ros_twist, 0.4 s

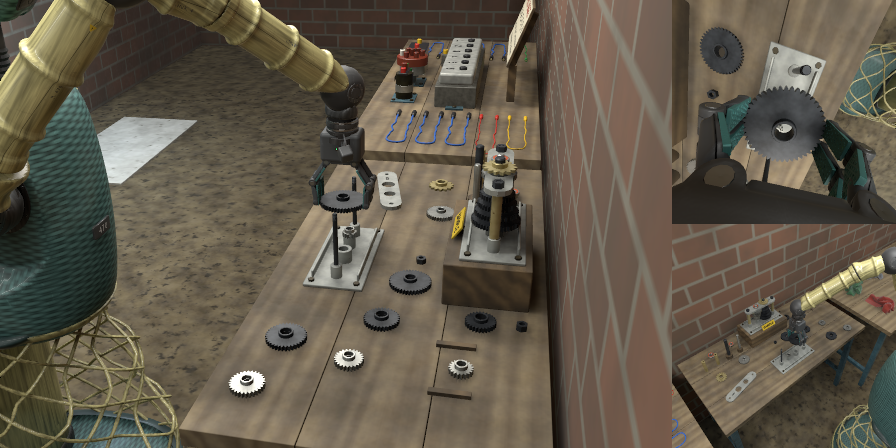R 656 172 154, -1 0 -100, -100 -1 1, 89. Base. Camera 971 -1181 784, -21 87 -44, 97 23 -3

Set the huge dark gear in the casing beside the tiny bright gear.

twist: {linear: {x: -0.004, y: 0.006, z: -0.189}, angular: {x: 0.00, y: 0.00, z: 0.00}}
gripper: {position: 0.074}
cmd_vel: {linear: {x: 0.000, y: 0.000}, angular: {z: 0.000}}
